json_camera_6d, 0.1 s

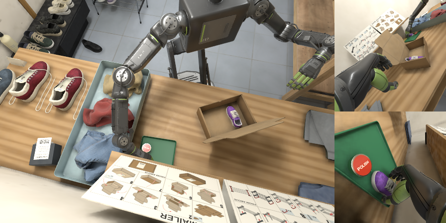R -122 293 1001, -6 78 63, 99 14 -8, 66, tips 15 6 124, 21 87 126, 4 87 125, -13 88 122, -27 87 110. L 626 -147 945, -27 60 76, 63 -49 61, 49, tips 15 -15 124, 21 -79 125, 4 -79 125, -12 -80 121, -27 -81 109. Base. Camera 1078, -1 -34 -94
{"right": {"position": [-0.122, 0.293, 1.001], "rotation": [0.148, -0.614, 0.776, 0.987, 0.137, -0.080], "gripper": 0.066, "thumb": [0.015, 0.006, 0.124], "index": [0.021, 0.087, 0.126], "middle": [0.004, 0.087, 0.125], "ring": [-0.013, 0.088, 0.122], "little": [-0.027, 0.087, 0.110]}, "left": {"position": [0.626, -0.147, 0.945], "rotation": [-0.730, -0.638, 0.244, 0.629, -0.488, 0.606], "gripper": 0.049, "thumb": [0.015, -0.015, 0.124], "index": [0.021, -0.079, 0.125], "middle": [0.004, -0.079, 0.125], "ring": [-0.012, -0.080, 0.121], "little": [-0.027, -0.081, 0.109]}, "base": [0.000, 0.000, 0.000]}

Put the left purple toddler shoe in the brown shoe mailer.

{"right": {"position": [-0.123, 0.295, 1.003], "rotation": [0.147, -0.613, 0.776, 0.987, 0.139, -0.078], "gripper": 0.066, "thumb": [0.015, 0.006, 0.124], "index": [0.021, 0.087, 0.125], "middle": [0.004, 0.087, 0.125], "ring": [-0.013, 0.087, 0.122], "little": [-0.028, 0.089, 0.109]}, "left": {"position": [0.626, -0.147, 0.945], "rotation": [-0.730, -0.639, 0.243, 0.628, -0.487, 0.607], "gripper": 0.049, "thumb": [0.016, -0.015, 0.124], "index": [0.021, -0.079, 0.125], "middle": [0.004, -0.079, 0.125], "ring": [-0.012, -0.080, 0.122], "little": [-0.027, -0.081, 0.109]}, "base": [0.000, 0.000, 0.000]}
